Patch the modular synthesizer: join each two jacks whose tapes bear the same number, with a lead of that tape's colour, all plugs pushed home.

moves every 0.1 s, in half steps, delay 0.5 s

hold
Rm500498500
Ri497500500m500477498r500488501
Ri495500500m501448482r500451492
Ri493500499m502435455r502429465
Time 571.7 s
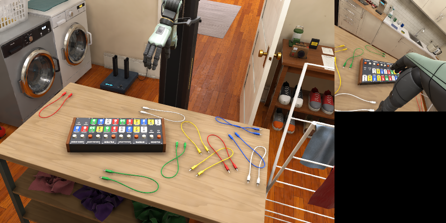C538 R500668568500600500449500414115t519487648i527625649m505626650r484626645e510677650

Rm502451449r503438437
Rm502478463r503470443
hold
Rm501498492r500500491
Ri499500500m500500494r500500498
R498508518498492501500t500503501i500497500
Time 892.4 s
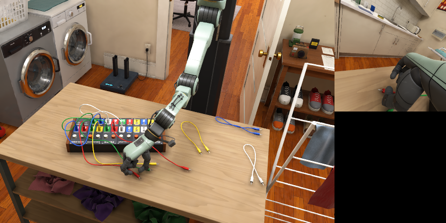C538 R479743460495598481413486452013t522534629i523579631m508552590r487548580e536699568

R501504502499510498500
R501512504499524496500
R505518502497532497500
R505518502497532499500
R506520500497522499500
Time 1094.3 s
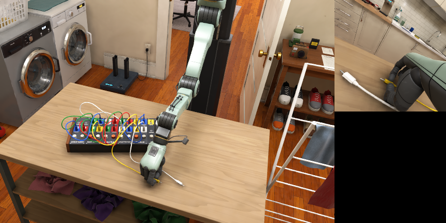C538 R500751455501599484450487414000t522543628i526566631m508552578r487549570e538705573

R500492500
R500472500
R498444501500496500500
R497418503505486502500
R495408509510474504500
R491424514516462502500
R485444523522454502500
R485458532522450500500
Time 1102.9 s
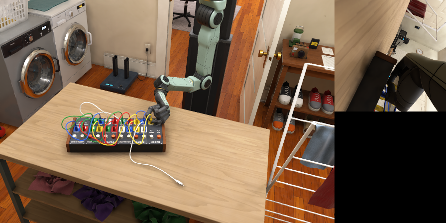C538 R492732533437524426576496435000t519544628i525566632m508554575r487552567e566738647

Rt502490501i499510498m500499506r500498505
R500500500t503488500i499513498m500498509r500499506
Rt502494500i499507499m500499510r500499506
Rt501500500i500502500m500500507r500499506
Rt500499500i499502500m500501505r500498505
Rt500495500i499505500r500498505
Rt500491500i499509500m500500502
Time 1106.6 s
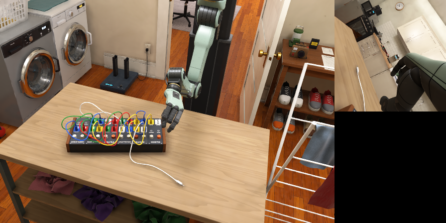C538 R510708494463577448525454415043t520513644i520599645m508552589r487548580e546730607

hold
hold
hold
hold
R503508490502504493500t500503495i500497495
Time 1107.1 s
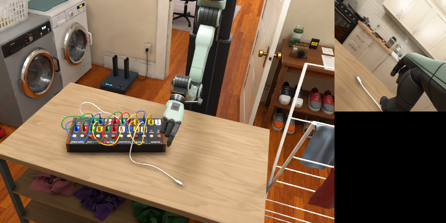C538 R514714479481590461484458411043t520513644i520599645m508552589r487548580e547725596

R506514478504512488500t501507488i501493489
R510522466506520483500t502510485i502491486
R512532454508526477500t502511489i502491490
R514544443512528476500t502511495i502491496
R515552434515530477500t501509499i501490499
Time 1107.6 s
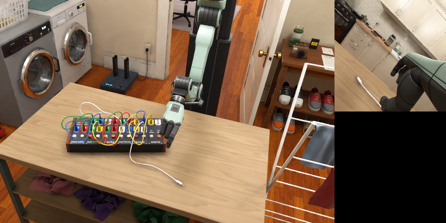C538 R515714478482591462481459411043t519513644i520599645m508552589r487548580e547724595

R514560437516528481500i501495500
R512568450516522487500i500496500
R509568468512512493500t500499500
R504558488506506498500t500500499
R502538499t500498500i500499500
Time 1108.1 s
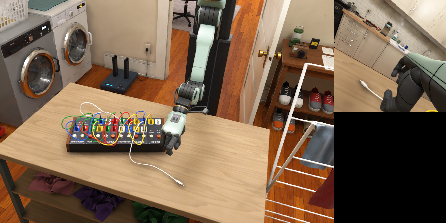C538 R518723468492596472458471414023t522527629i522586630m508552589r487548580e548719585

R500516500t501503499i501495498m500500499r500500499
Rt500501501i500499500m499500500r500500501
Rt500502500i500498500r499500500
Ri500502501m500500501r500500501
R505508496500502500500i500502500
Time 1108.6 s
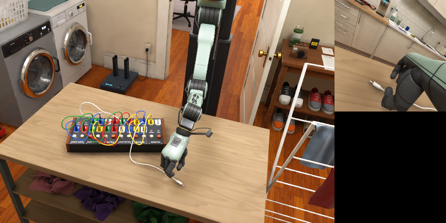C538 R521740457500599485441488420015t522532629i523579631m508552589r487548580e550710575

R514524486500506500500
R519532482500506500500
R516528485
R510520492
R503516497
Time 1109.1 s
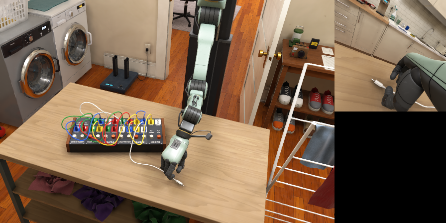C538 R521742457499599485441487420012t522534629i523577630m507552589r486548580e550710575

R502514499
R500508500
R500506500
hold
R500504500
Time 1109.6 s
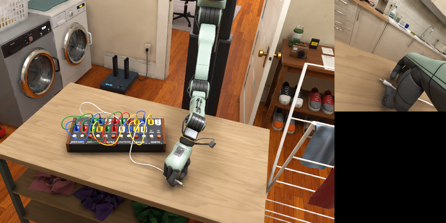C538 R524749454499599485438487422012t522534628i523579630m508552590r487548580e552709573

Rt500499501
hold
Rt500503501i500497500
Rt500504501i500495500
hold
Rt500503500i500495500
Ri500495500
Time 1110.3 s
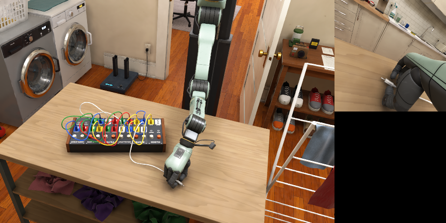C538 R524750454499599485439487422012t522534628i523579630m508552590r487548580e552709573

hold
Rt500501500i501495500
Rt500502501i501495500
Rt500503501i501495500
Rt500503501i500498500
R500504500t500502499i500497498m500500499r500500499
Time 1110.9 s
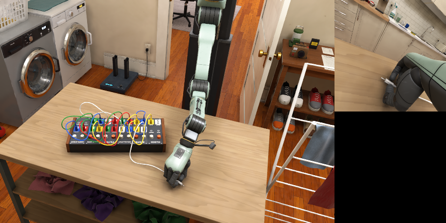C538 R525751454499599485439487422004t522539628i524572631m508552590r487548580e552709573

Rt501508496i501492495m500500497r500500497
Rt502514492i503486491m500499496r500500496
Rt502515492i503486491m500500496
Rt502515493i503485491m500500496r500500496
R500504500m500500496
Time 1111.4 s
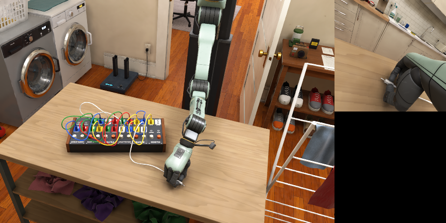C538 R525750454499599485439487422000t522541629i525567631m508552590r487548580e552709573

Rm500500496r500500497
Rm500500496r500501497
hold
Rm500500496r500501497
R500506500
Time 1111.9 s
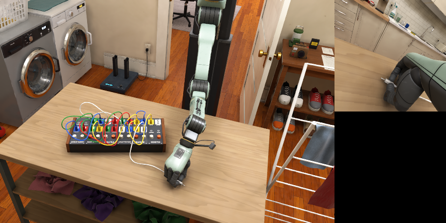C538 R525751454499599485438487422000t522543627i525566630m508552585r487548576e552709573

Rm500501497r500501497
hold
hold
R500480500t503521488i504479486m500501499r500501499
R498454501t503523487i504478485
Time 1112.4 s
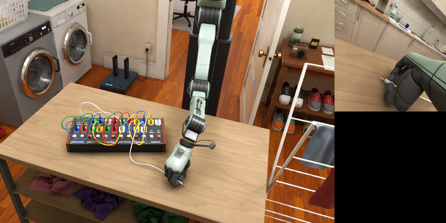C538 R525751454499599485439487422000t522543627i526566630m508552579r487549571e552709573

R494424500500494500500t504524486i505477484
R488408507503486501500
R475408514508472503500
R465420520514460503500
R465438525517452504500
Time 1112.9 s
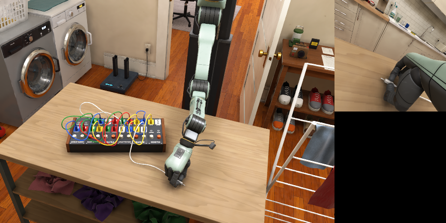C538 R525750454499599485438487422000t522543628i525566630m508553576r487551568e552709573

R466452528517450504500
R469464531516450502500
R470468533514450503500
R472476539512450504500
R474480543508450503500
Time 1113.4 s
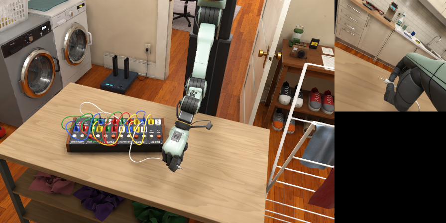C538 R520728457499599490455491411000t522543628i525566631m508554576r487551568e547705570

R475484546503450503500
R478486552501450504500
R479490560498450505500
R479492566491450506500
R479496573488452507500
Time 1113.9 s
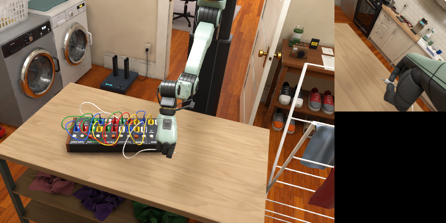C538 R512718467496600502501502400000t522543628i525566631m508554576r487551568e535698568

R482500580485452510500
R485504592482454514500
R485508603481458516500
R488512612481464516500
R492516617481470516500
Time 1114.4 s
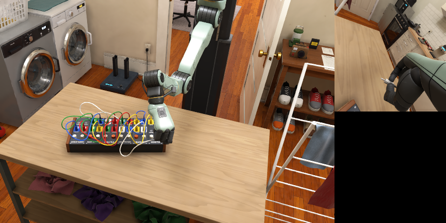C538 R505714481490599497547502412000t522543628i525566631m508554576r487551568e526700573

R496520615483480517500
R499524606483488517500
R500532577478492520500
R501536547469496521500
R501536525468500521500
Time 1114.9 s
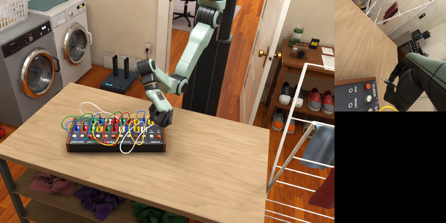C538 R501715506482594472578497438000t522543628i525566631m508554576r487551568e523714591

R501532514471502518500
R501524508476500516500
R500518506483500511500
R499510503491502506500
R500504500
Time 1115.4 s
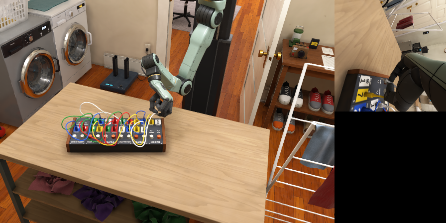C538 R500721529470581449586500448000t522543628i525566631m508554576r487551568e534730615

R500500500498500501500
hold
hold
R501502502486500508500
R501504504472500515500
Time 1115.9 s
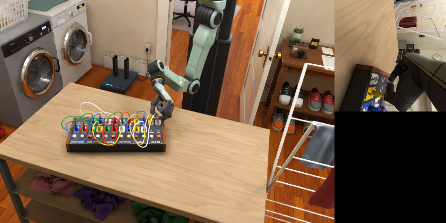C538 R500726531460565435585500448000t522543628i525566631m508554576r487551568e545736628

R505506507464500518500
R505506507464500518500
R503510507464500518500
R503510507465500516500
R502510506478500511500
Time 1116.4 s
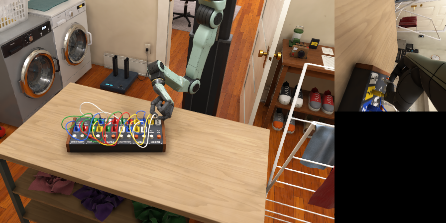C538 R499726531459560432585500448000t522543628i525566631m508554576r487551568e548736631

R501510502
R499508498
R499510498
R500508500
R501508502
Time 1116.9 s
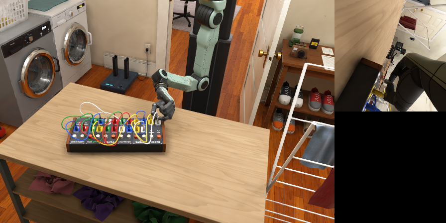C538 R500727532451528417586496448000t522543628i525566631m508554576r487551568e563738644

hold
hold
hold
hold
hold
